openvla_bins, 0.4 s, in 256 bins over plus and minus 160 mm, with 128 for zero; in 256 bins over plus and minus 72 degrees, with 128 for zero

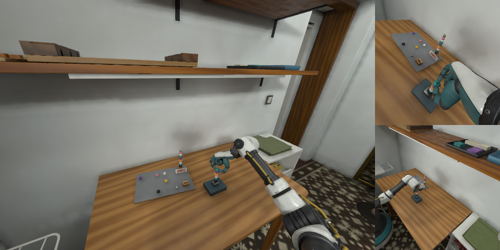R 159 246 701, -20 96 22, -72 -30 63, 7, tips 18 31 107, 18 62 108, 7 45 62, -10 43 56, -22 42 51. Base. Camera 628, 3 -92 -40

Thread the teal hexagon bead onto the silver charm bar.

128 128 128 128 128 128 42 127 124 128 127 133 128 128 126 134 128 127 134 128 127 131 128 128 128
